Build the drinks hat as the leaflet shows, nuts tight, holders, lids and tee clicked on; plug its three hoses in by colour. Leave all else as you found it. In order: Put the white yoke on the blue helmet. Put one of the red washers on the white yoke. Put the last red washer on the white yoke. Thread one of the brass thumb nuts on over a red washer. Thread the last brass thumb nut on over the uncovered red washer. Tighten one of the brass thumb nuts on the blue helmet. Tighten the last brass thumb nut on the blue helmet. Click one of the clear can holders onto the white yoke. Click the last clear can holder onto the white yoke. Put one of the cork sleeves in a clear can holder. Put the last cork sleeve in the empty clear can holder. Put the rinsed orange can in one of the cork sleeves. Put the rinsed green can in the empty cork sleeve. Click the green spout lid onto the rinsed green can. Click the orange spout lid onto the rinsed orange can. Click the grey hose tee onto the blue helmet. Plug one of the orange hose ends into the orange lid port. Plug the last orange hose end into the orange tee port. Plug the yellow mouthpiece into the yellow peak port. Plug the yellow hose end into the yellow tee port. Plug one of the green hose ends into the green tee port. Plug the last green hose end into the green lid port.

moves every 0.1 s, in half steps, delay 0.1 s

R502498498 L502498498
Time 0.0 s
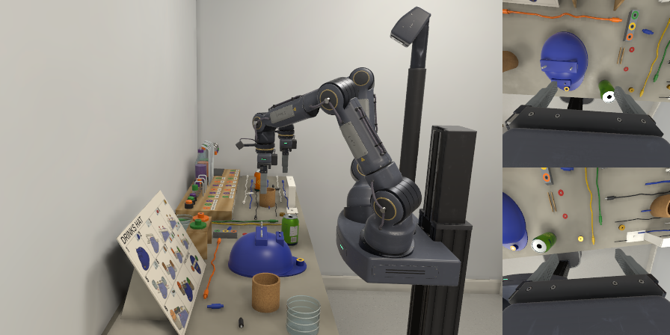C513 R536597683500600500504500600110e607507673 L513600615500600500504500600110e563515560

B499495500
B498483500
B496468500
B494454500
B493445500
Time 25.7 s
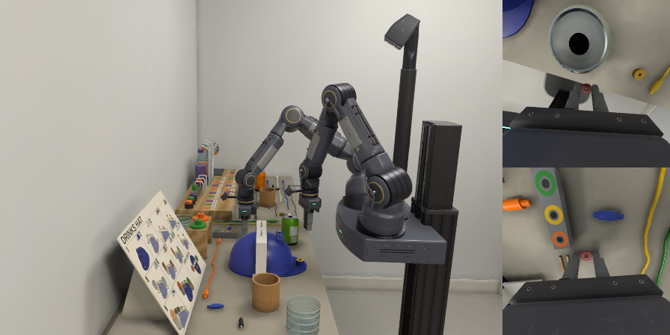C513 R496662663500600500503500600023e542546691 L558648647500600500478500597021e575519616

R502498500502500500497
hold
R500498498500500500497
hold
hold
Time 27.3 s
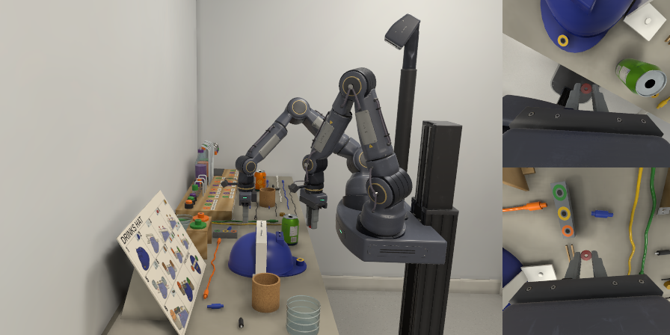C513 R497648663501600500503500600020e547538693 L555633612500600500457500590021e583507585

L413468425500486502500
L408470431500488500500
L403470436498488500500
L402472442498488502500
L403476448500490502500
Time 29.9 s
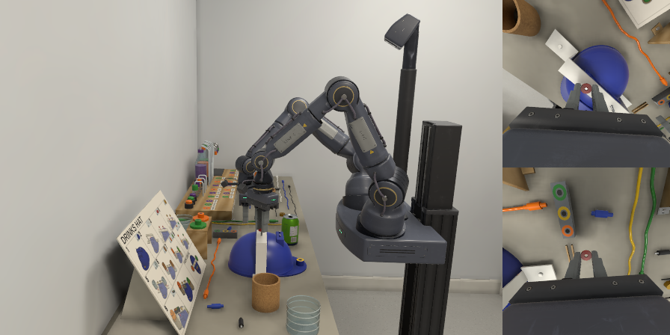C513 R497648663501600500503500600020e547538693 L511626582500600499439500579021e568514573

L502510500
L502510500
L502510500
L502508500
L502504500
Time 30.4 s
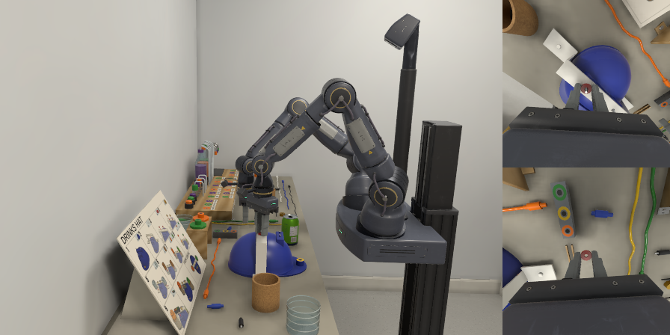C513 R497648663501600500503500600020e547538693 L511630582500600499439500579021e566515573

hold
hold
L502498500500500500513
hold
hold
hold
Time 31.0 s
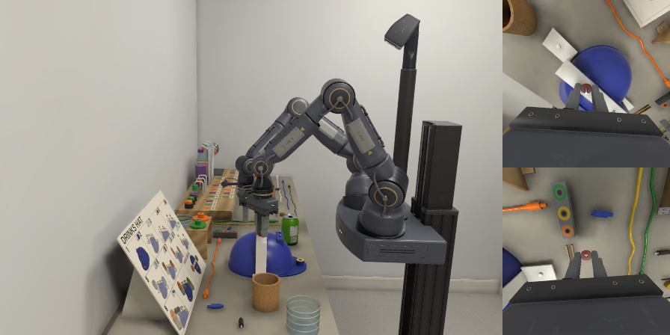C513 R497648663501600500503500600020e547538693 L511630582500600499439501579021e566516574

R502496498 L502496500
R504482486 L502478500
R507464469500498500500e509486493 L502454498
R512444447500496500500e515478484 L507442497
R517432430500494500500e518472475 L511444496
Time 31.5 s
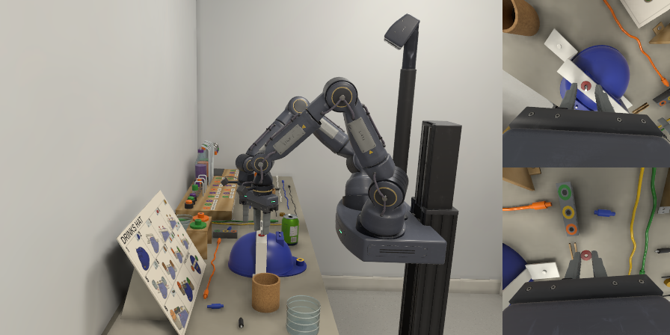C513 R497646661501600500503500600020e549536692 L511627582500600499439501579034e569514573

R519430416500492500500 L518458489
R521434404500492500500 L527474482
R524444399500492500500 L547490471
R525452395500492500500 L563496461
R527464391500492500500 L578498454
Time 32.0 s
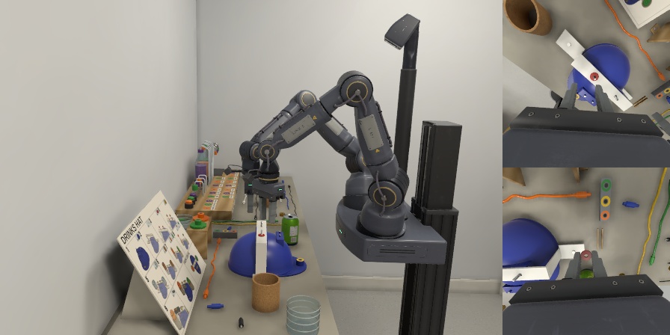C513 R502628638500600500496500600020e553529682 L517617578500600499439500579034e578510568

R526474389500490500500 L583498450
R523480392500490500500 L571500459
R522482400498492500500 L551500470
R518486422498494502500 L529500484
R515490444
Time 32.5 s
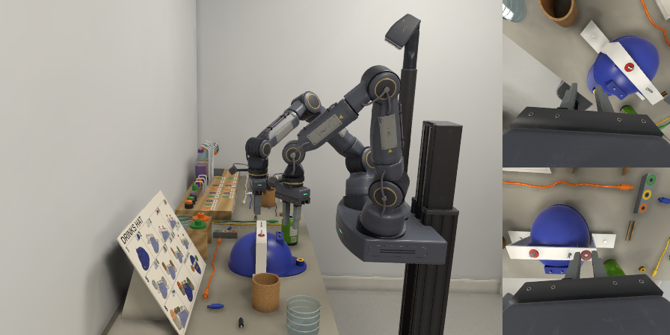C513 R508621610501600501489500599020e553531666 L535617567500600500439500579034e593506559

R509494471500498500500 L504498501
R504496490
hold
hold
L502498502
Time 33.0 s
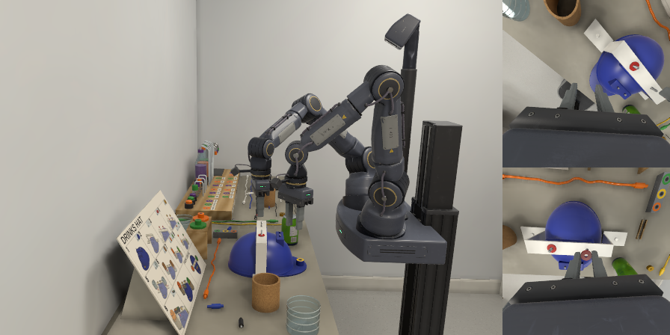C513 R510620602501600500487500599020e554532660 L536617566500600500439500579034e595506558

hold
R501500504 L501498504
hold
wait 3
R504502503
R506506503
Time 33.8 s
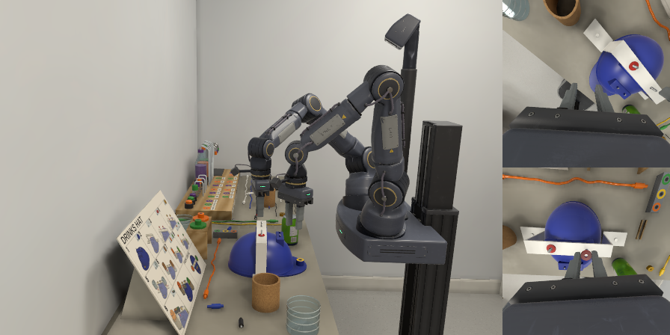C513 R510620602501600500487500599020e554532661 L536617566500600499439500579034e595506558

R508508503
R508510503498500498500
R508510501
R508510501
R506508501e491508503
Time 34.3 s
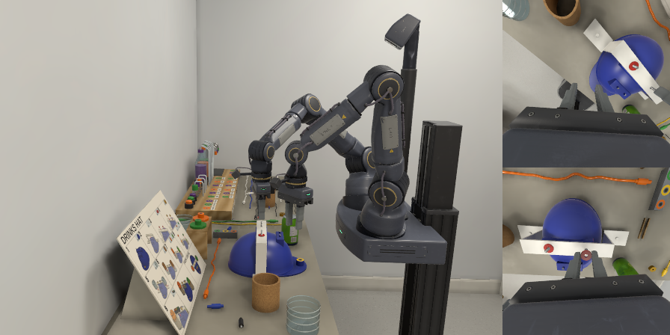C513 R511623603502600500487501599020e553532661 L536617566500600499439500579034e595506558

R504510503
R504510503500500498500
R504510503
R504510503
R504512503
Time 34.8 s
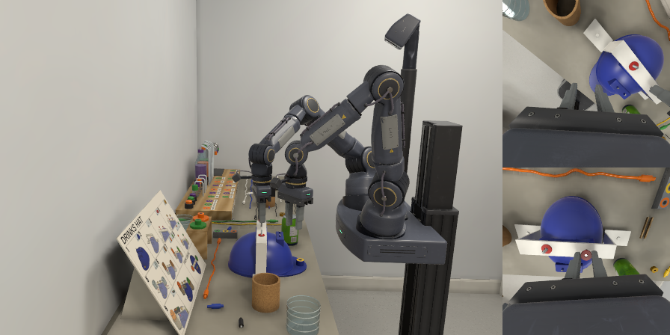C513 R512626603502600500487500599020e552534661 L536617566500600500439500579034e595506558

R502512502
R502510502
R502510502
R502510500
R502508500
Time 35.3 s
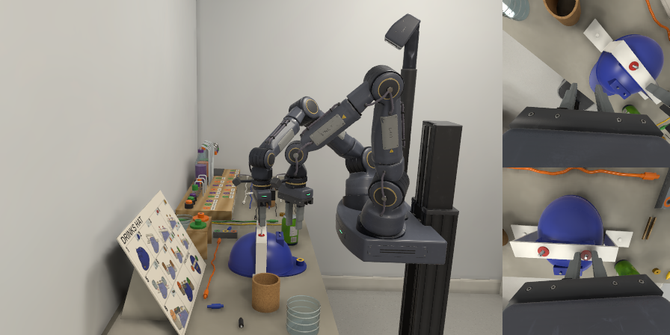C513 R512629603502600500487500599020e551535661 L536617566500600500439500579034e595506558

hold
R502500502
hold
hold
R502498500500500500514
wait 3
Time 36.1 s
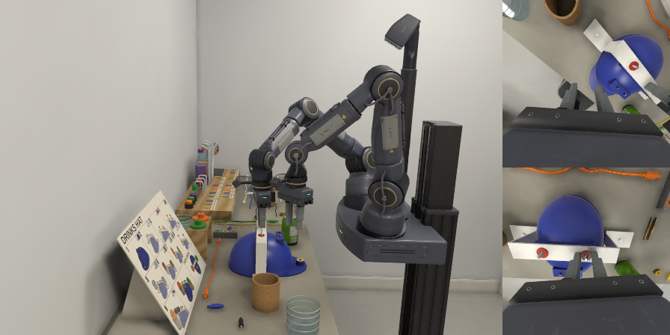C513 R512630603503600500487500599020e551536660 L536617566500600500439500579034e595506558

hold
hold
R502486502
R502462502
R503444505
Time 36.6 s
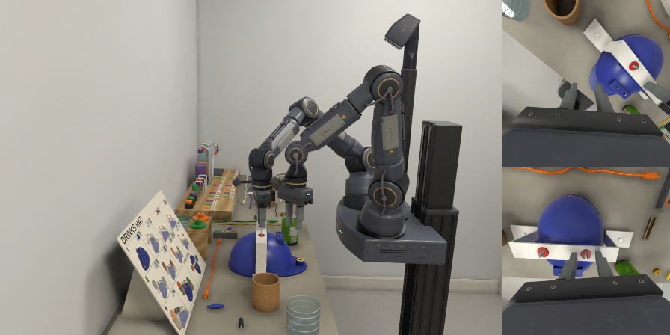C513 R512628603503600500487500599034e551535660 L536617566500600500439500579034e595506558

R505444509
R507458521500498500500 L502498512
R509478534500496500500 L505498535
R513498557500494500500 L508498564500498500500
R519514582500494500500 L510498591
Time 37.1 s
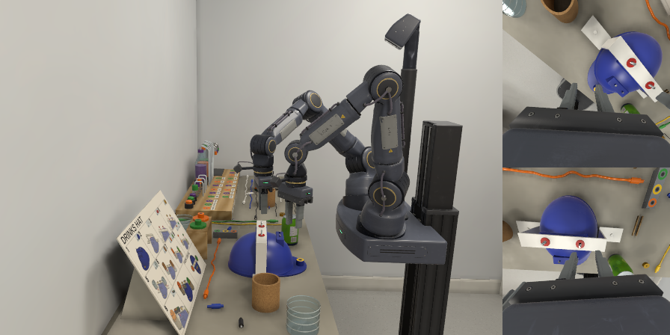C513 R513618608502600500485500599034e555530665 L536617571500600499439500579034e594506559

R524524601500492500500 L511498609500498500500
R526530614500490500500 L512498617500496500500
R527532622500490502500 L513498622502496500503
R529532624500490502500 L513498622
R529532622500490500503e524488577 L513500622500498502500
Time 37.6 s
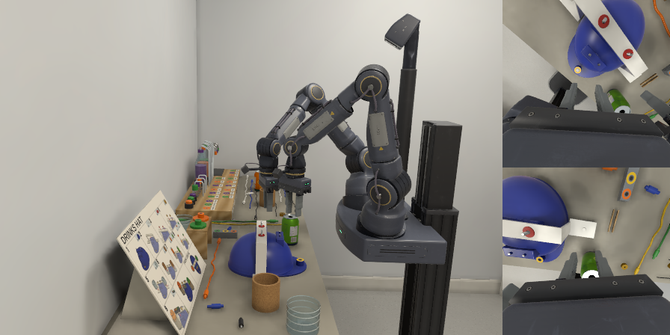C513 R519625635501600500477501597034e559523683 L539617599500600500436500577034e589506569

R527532622500490500500e525494575 L511500621500496502500
R528532620500490500500e527494569 L511502619
R528530618502490500500e529496561 L512506615502498500500
R528530618502490500500 L512516615502498500500
R528532620500490500500 L510530613502498500500
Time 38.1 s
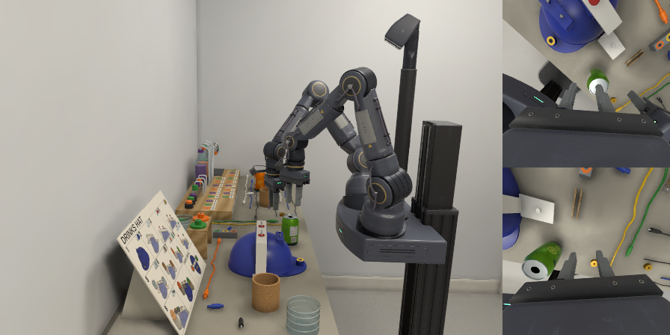C513 R525634667501600500468500595037e567520701 L541618631499600499435500576037e584507587

R528532620500490500500 L509542607502496500500
R528532620502490502500 L510556601
R526530616502490502500 L509566595502498500500
R528532618500490500500 L510576589
R526530616500490500500 L507578582502498500500
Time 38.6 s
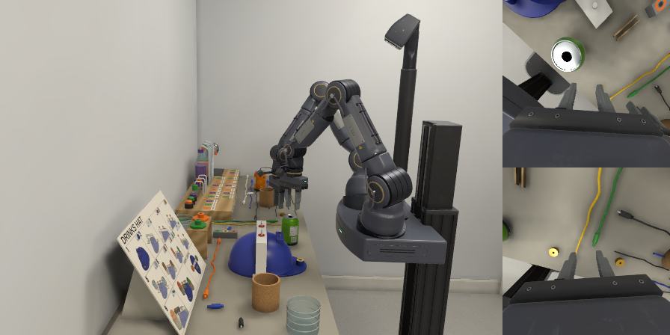C513 R532643698500600500459500591037e575521716 L543632658500600499433500574037e577516612

R527528612502492500500 L506578574
R523524597502492502500 L506566564502498500503
R519520574 L507550548
R511512544500496500500 L504530529
R505504519 L502512512
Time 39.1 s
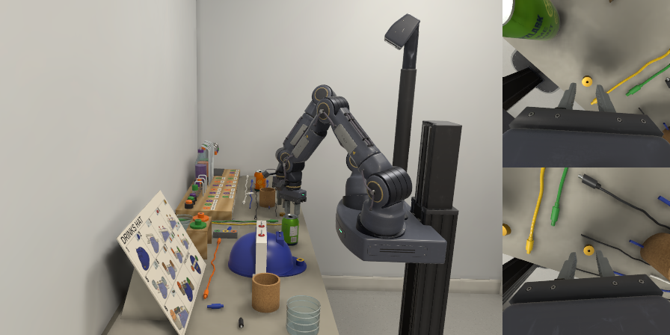C513 R537650723500600499454500589037e580525727 L544649675500600500432500573040e573531630

hold
R502496498
hold
hold
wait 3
R501498494 L501500496
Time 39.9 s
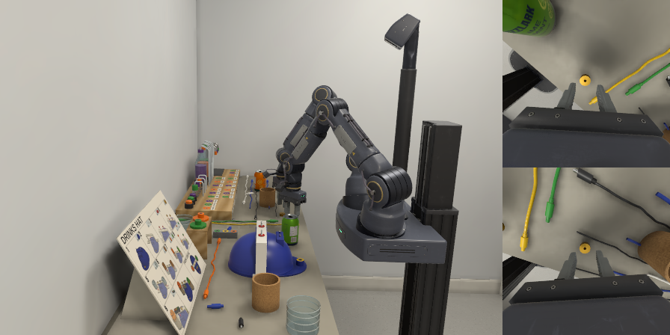C513 R537650725500600500453500588037e581526728 L544650676500600500432500573040e573533632

L501500494
R501498494
hold
hold
R502502498 L502500498
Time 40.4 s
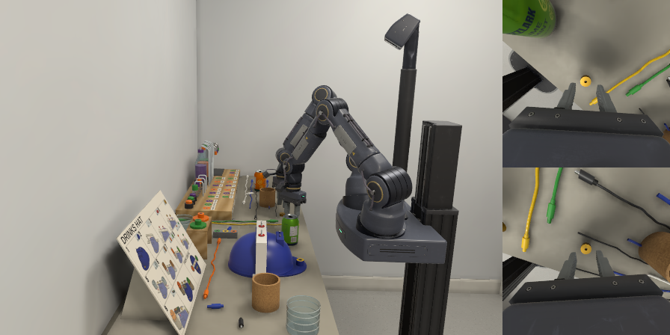C513 R537650724500600500453500588037e581526728 L544650675500600500432500573040e573533632

R502516498 L502516498
R502532498 L502532498
R502540498 L502542498
R502540498 L502540498
R504532499502500500500 L504532499
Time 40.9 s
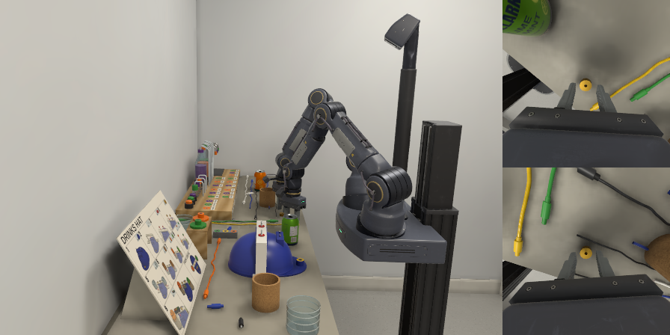C513 R537657724500600500453501588037e577529729 L544657675500600500432500573040e571536634

R503522496 L502522498
R503512496
L500502498
hold
R502496500500500502463 L502500498500500500460
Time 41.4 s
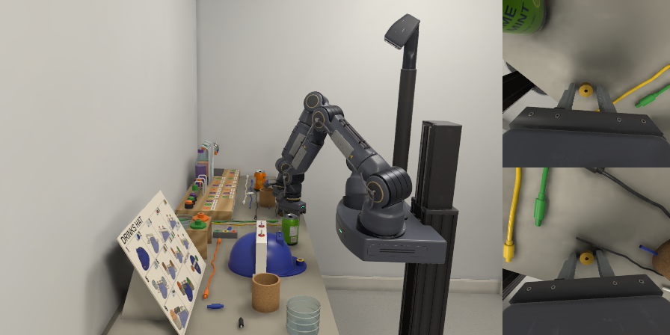C513 R538662724500600500453500588037e572532729 L544661675500600500432500573040e570539636

hold
L502498498
Le494500497
Re501504506
hold
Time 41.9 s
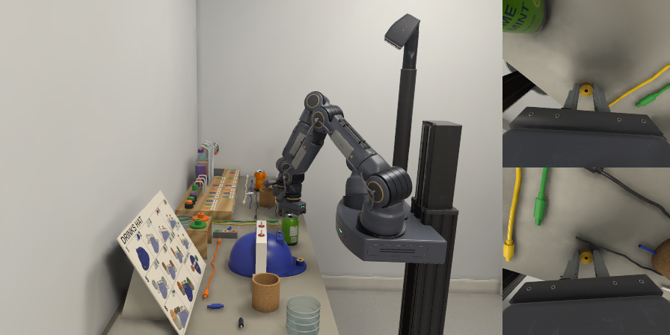C513 R538661724499600500453500588025e573532729 L545661675500600500432500573025e570539636

hold
hold
R500482498 L502482498
R500466498 L502466498
R502450498 L502448498
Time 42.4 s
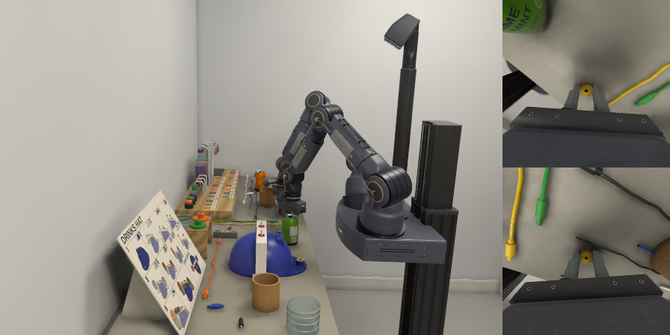C513 R537659724499600500453500588025e574532730 L545659676500600500432500573025e570539636

R503444496 L502444498
R503448496 L500450498
R500462498 L500464498
R500480500 L500480498
hold
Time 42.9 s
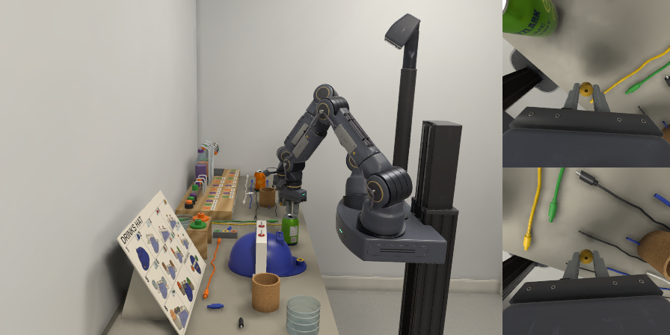C513 R537648724499600500453500588025e582525728 L545648676500600500432500573025e573531631

hold
hold
B500504500
B500516500
B501529500
B501535500
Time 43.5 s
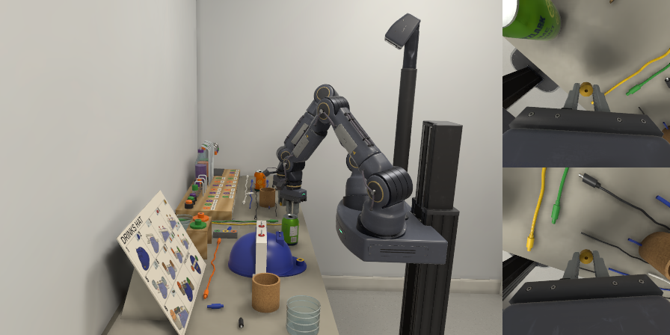C513 R537648721500600499453500588025e582524725 L544648672500600499432500573025e573531628

B501526500
hold
hold
hold
hold
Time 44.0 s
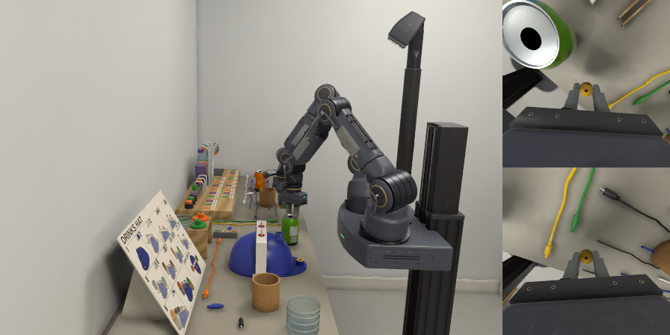C513 R537648712499600500453500588025e582524715 L544648663500600500432500573025e572531618

hold
hold
L502498498
R502498498
hold
hold
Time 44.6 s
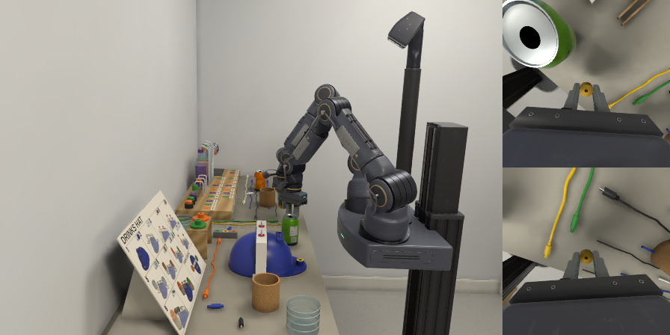C513 R537648712500600500453500588025e582524715 L544647663500600500432500573025e572531618

L499476492500498500500
L497450483500496500500
L492422472500494500500
L486410461500490500500
L482410449500486500500
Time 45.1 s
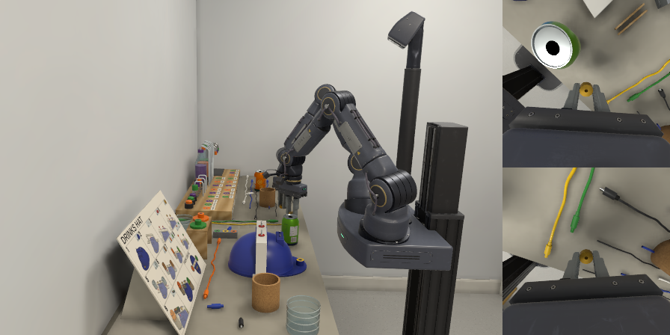C513 R537648712500600500453500588025e582524715 L542636659500600500429500571025e574525613

L478422436500484500500
L471440425500480500500
L467456416500478500500
L463474403498474500500
L460484392498472500500
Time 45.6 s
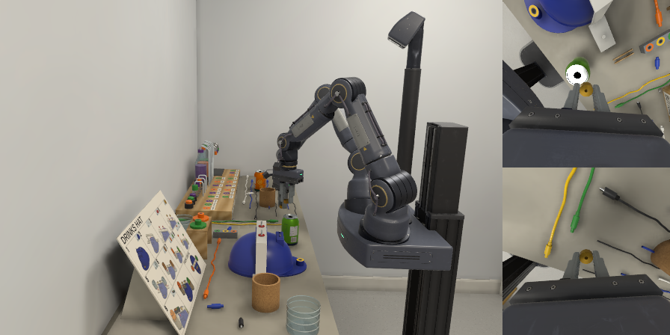C513 R537648712500600500453500588025e582524715 L535620641500600501418500558025e578514597

L457494386500470500500
L455496386500470500500
L457498386500470500500
L457498388500470502500
L457500388500470502500
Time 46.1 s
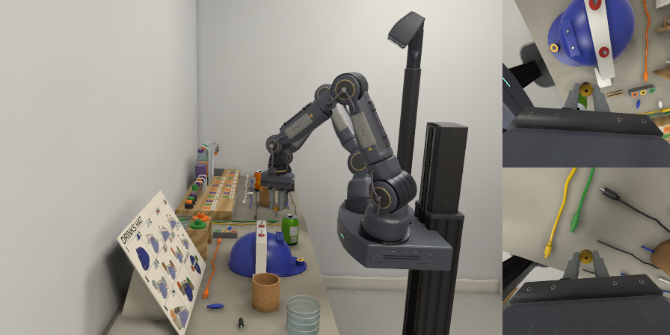C513 R537648712500600500453500588025e582524715 L524619612500600501406500533025e576510582

L459500390498470500500
L460498394498470500500
L463498403500474500500
L470498422500480500500
L480500446500486502500
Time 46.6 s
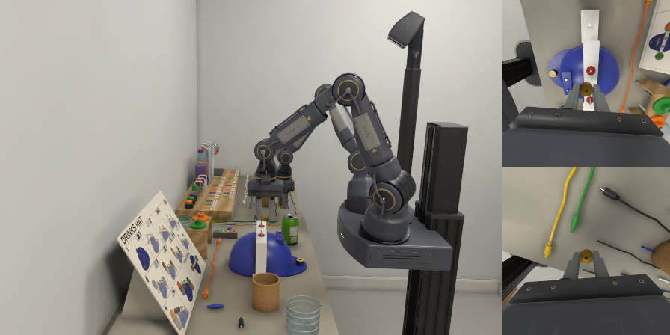C513 R537648712499600500453500588025e582524715 L513619585500600500400500509025e573511571

L490498472500492502500
L500498490
hold
L502500498
hold
L502504500
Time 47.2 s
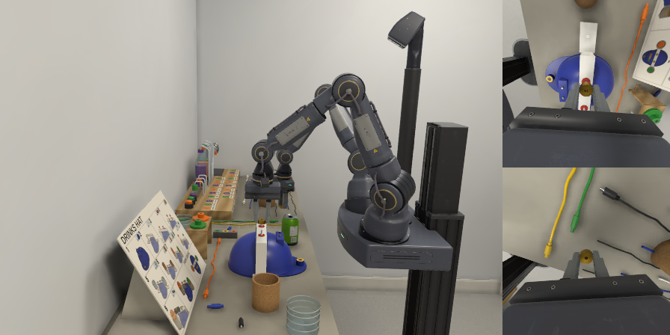C513 R537648712500600500453500588025e582524715 L511619580500600500400500504025e572511569

L502508502
L504510503
L504510503
L502510502498500500500
L502510502
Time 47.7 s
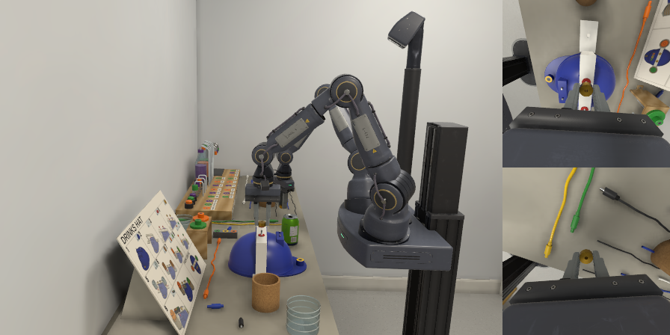C513 R537648712499600500453500588025e582524715 L512621581500600500400500504025e571512570

L502510502
L502510502
L502510500
L502510500
L502510500
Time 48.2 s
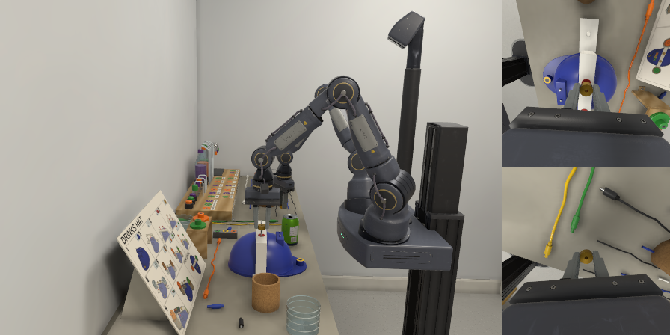C513 R537648712500600500453500588025e582524715 L511624581500600499400500504025e569513572

L502510500
L502510498
L502510498
L502510498
L502512498
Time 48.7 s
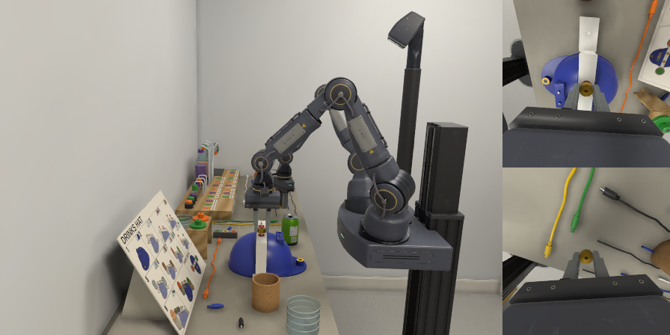C513 R537648712500600500453500588025e582524715 L511627582500600499400500504025e567514572

L502508498
L502504498
L502498498
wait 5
L502498498500546500500
L502498498500592500500
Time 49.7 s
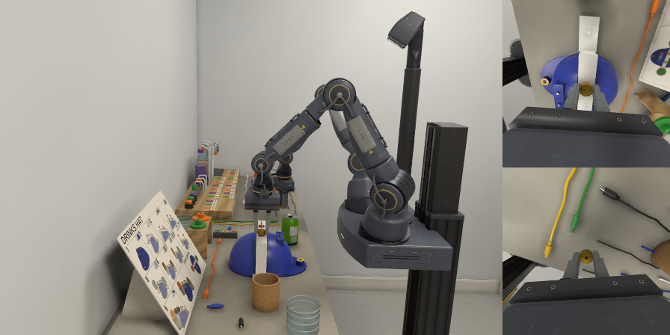C513 R537648712500600500453500588025e582524715 L511628582500600499400500504025e567514573

L502500498500616500500
L502500498500614500500
L502500498498614498500
L502500498498616498500
L502500498500616498500
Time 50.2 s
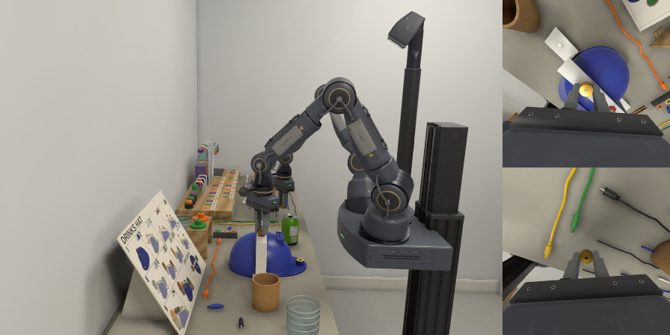C513 R537648712499600500453500588025e582524715 L511628582499600499435500576025e565515563

L502500498498614498500
L502500498498616498500
L502500498498616500500
L502500498500616500500
L502500498498616500500
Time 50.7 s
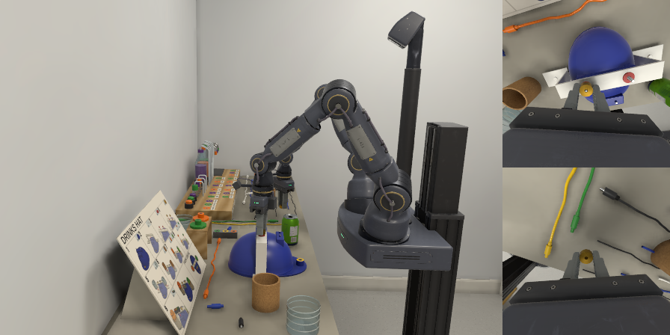C513 R537648712500600500453500588025e582524715 L511628582500600499543501590025e563517554

L502500498498614500500
L502500498498614498500
L502500498498614498500
L502500498500616498500
L502500498500616498500
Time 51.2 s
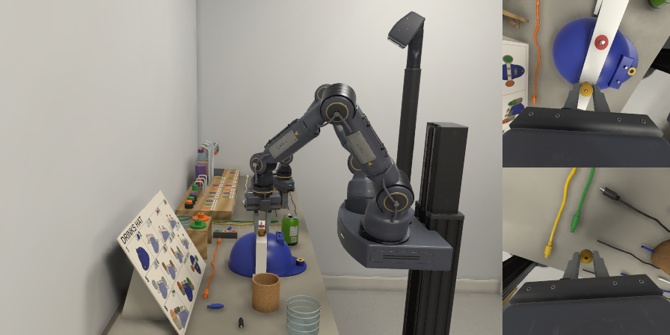C513 R537648712500600500453500588025e582524715 L511628582500600499600500509025e562520547

L502500498500614498500
L502500498500614498500
L502500498498616498500
L502500498498616498500
L502500498498608498510
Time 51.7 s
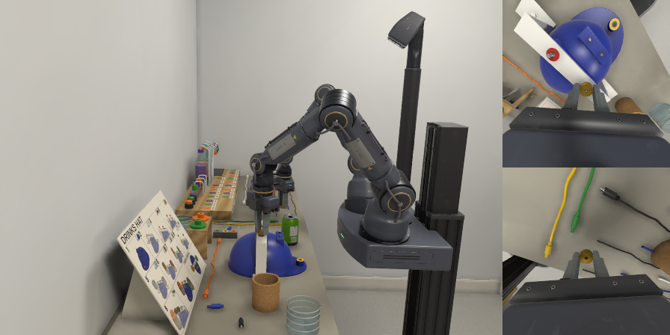C513 R537648712499600500453500588025e582524715 L511628582499600499558500419025e560524540

L502500498498568500500
L502500498500528500500
hold
hold
hold
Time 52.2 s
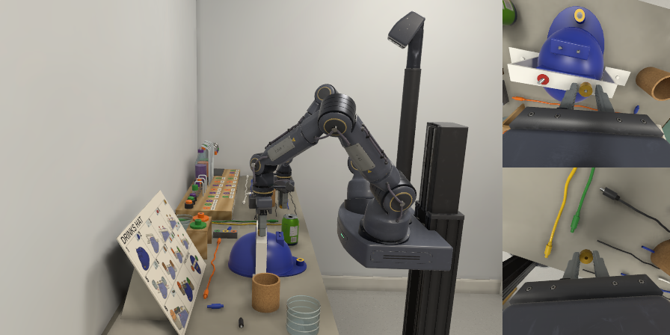C513 R537648712500600500453500588025e582524715 L512629581500600500510500401035e559527536

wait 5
L502498500
hold
hold
hold
L502500500500454500500
L502500500500410500500
L502498498500388502500
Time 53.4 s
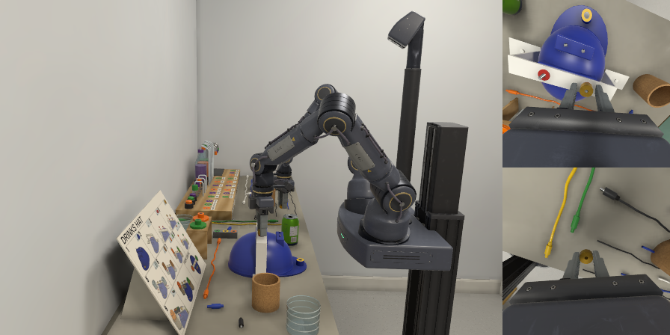C513 R537648712500600500453500588025e582524715 L512629582500600499531499405035e559526537

L502498498500388502500
L502498498500388502500
L500500498500388500500
L500500500502386500500
L502498500502388502500
